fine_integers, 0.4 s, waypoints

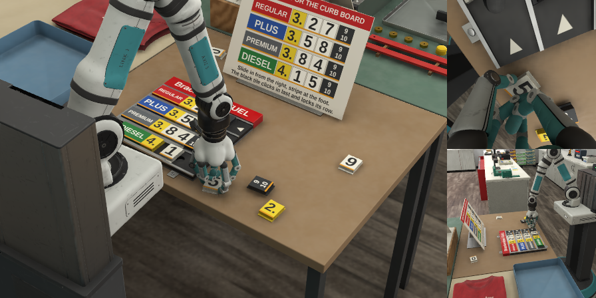R 362 -111 18, 0 1 -100, 17 -99 -1, 43, tips 0 -26 147, -20 7 93, 18 25 147, -16 26 147, 13 4 121. Base. Camera -823 -895 1280, 65 42 -63, 54 -84 0
36158,-11147,1756,-31183,-2683,-28,4285,0,-2635,14727,-2014,657,9269,1800,2532,14653,-1649,2608,14728,1279,440,12085,0,0,0

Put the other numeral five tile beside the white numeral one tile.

36864,-8927,6110,-31313,-1573,-273,2789,0,-530,13631,-2012,627,9331,1609,912,14092,-1336,900,14100,1448,483,11898,0,0,0
